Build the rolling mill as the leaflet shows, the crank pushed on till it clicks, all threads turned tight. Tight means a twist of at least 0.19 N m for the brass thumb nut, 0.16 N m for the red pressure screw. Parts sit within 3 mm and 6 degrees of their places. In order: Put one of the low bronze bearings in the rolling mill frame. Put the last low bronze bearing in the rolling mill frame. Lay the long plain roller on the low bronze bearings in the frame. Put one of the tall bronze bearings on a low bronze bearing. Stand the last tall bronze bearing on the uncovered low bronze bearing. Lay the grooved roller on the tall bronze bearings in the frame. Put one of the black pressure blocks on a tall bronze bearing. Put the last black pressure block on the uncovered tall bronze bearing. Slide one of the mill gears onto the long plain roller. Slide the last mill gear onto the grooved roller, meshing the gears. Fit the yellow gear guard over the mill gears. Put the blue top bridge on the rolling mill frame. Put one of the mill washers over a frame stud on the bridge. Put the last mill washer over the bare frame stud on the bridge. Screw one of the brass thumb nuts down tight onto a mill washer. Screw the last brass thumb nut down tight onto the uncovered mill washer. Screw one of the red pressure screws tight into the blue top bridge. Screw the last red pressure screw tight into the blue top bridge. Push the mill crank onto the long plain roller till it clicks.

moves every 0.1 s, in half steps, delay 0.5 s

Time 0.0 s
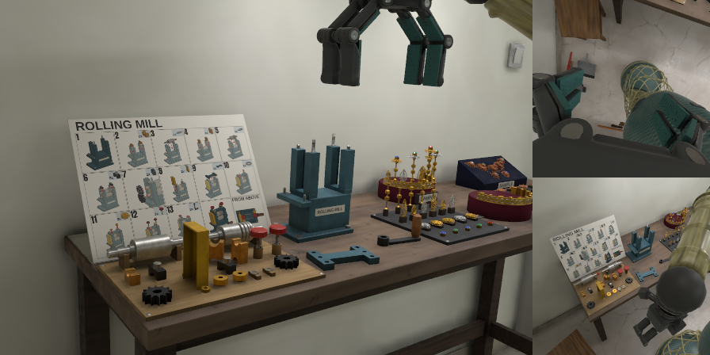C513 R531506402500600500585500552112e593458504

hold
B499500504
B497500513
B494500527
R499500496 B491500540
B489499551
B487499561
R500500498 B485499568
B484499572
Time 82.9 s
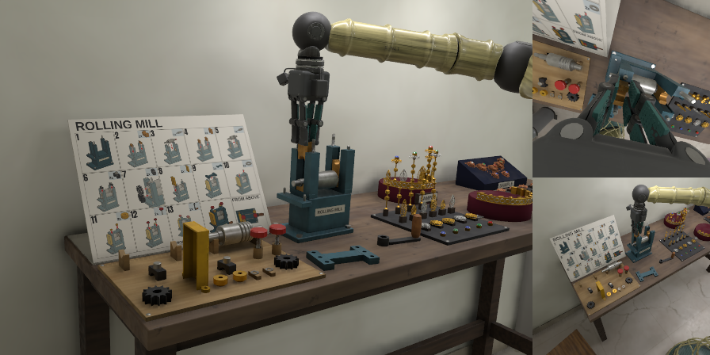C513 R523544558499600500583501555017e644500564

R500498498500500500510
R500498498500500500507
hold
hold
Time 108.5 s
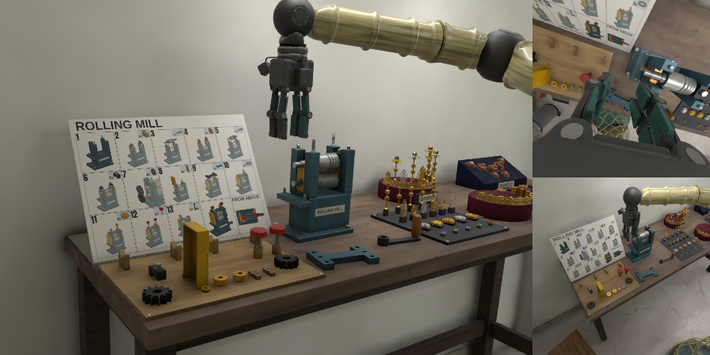C513 R511538538500600500582500557044e631494560

R423526425500498500500
R423528425500496502500
R423528425
R423528425
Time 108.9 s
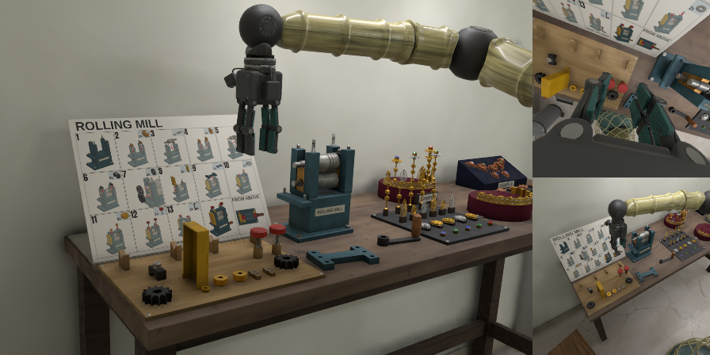C513 R494545522500600500581500559044e613493554

R423530425500498500500
R428540429
R433552436500498502500
R445568446500498502500
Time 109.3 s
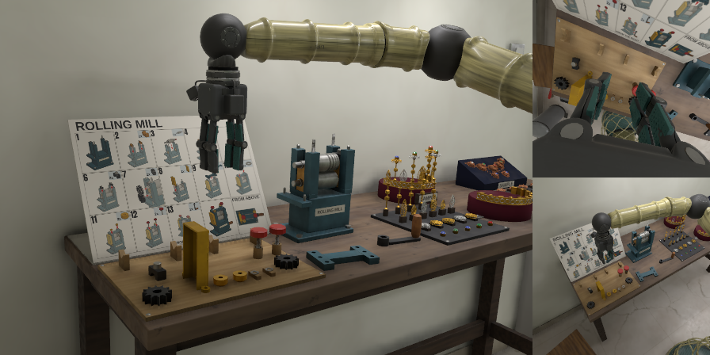C513 R477551506500600500580500561044e594494544

R457582458
R472580474
R484570486
R495550495
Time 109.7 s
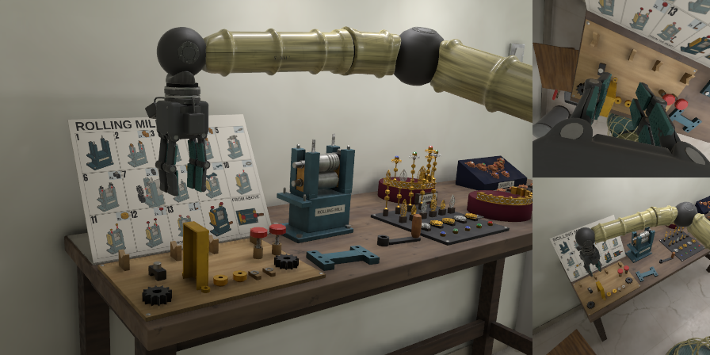C513 R461559491501600500579499561044e577496532

R500534498
R500520502
R500512502
hold
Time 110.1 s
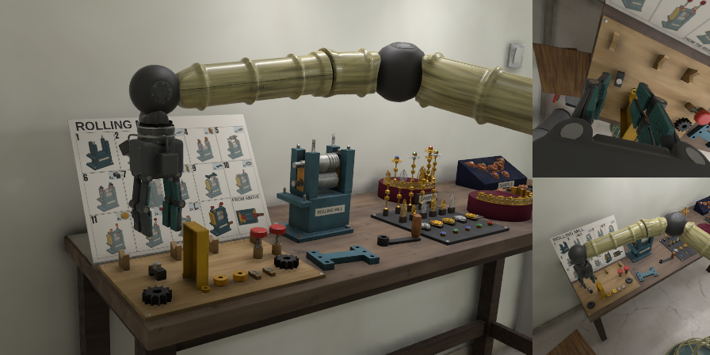C513 R453575483501600500578499562044e566504523

R500500500500498500500
hold
hold
hold
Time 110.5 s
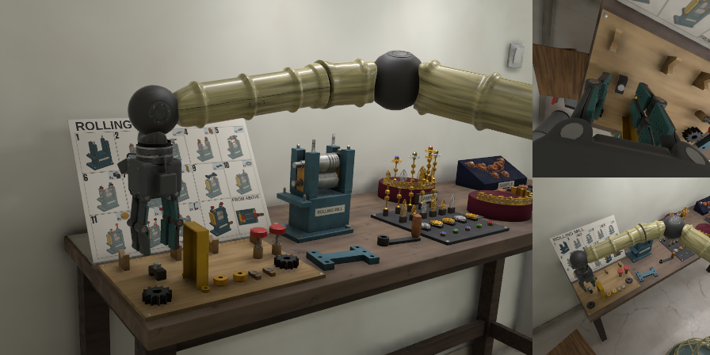C513 R452582482500600500578500562044e565509523

R500510500500502500486
R502520500
R502530500
R500534500
R500530500
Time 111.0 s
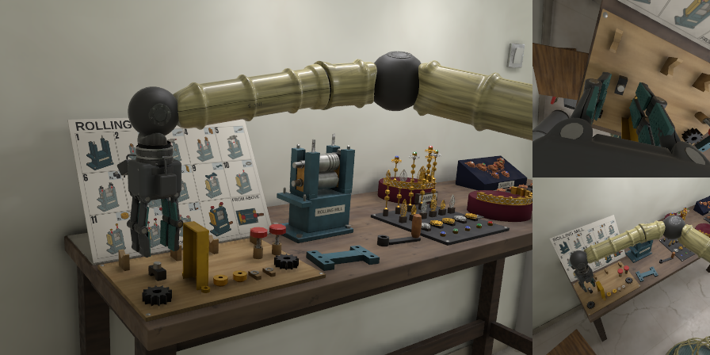C513 R452583482500600500578500563044e565509523

R500522500
R500514500
R500508498
hold
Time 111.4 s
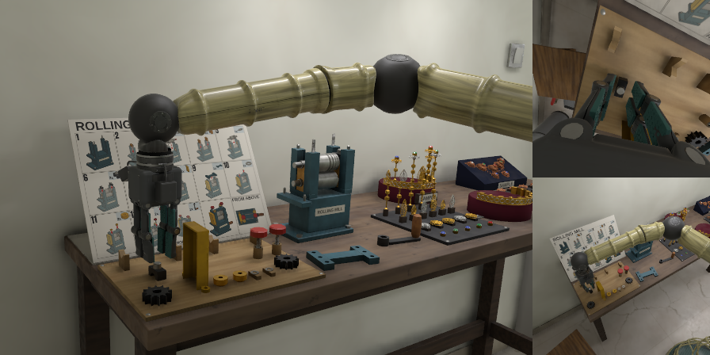C513 R452587482500600500578500562030e564511523

hold
hold
R502498500500500500470
hold
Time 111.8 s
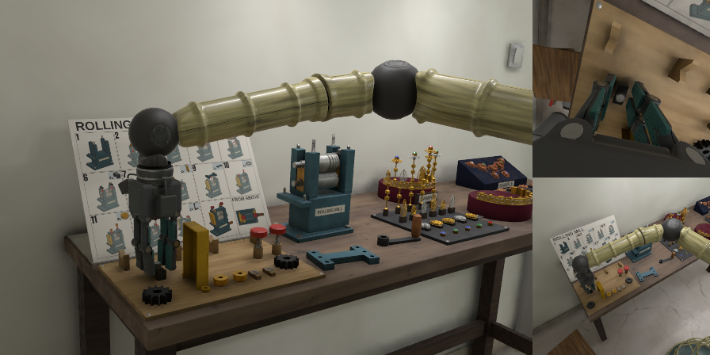C513 R452592483500600500578500562030e564513523

hold
hold
hold
hold
R500486500
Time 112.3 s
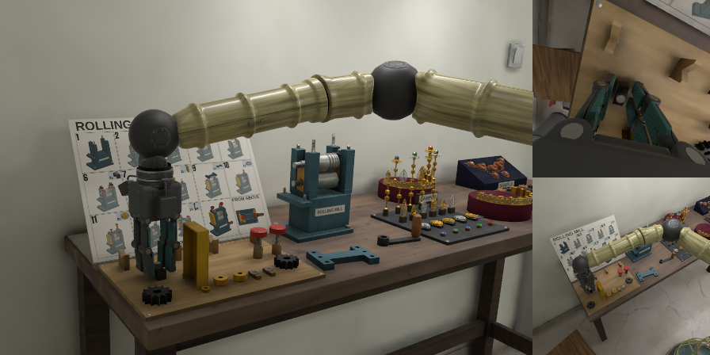C513 R452592482500600500578500562026e564513523

R500470500
R505458505
R514454512e517486516
R529454532500502500500e531484531
R544454548
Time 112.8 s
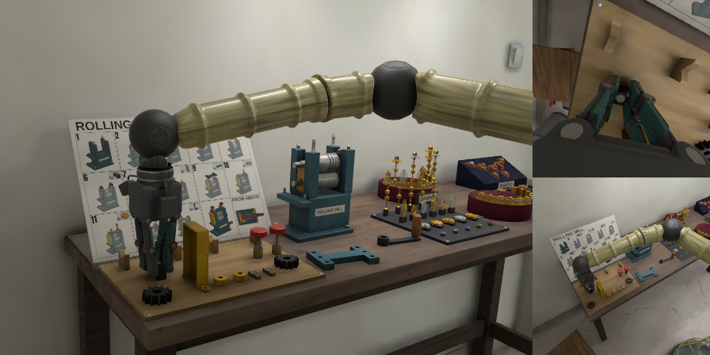C513 R452591482500600500578500562017e564513523

R558450562
R565448567500502498500
R566446570500504498500
R566446570
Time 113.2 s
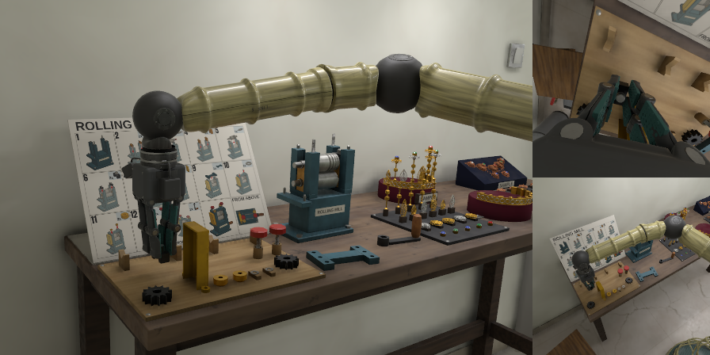C513 R456582486500600500579500562017e568509527

R566444570
R568446570500502498500
R566446570
R566446572500504500500
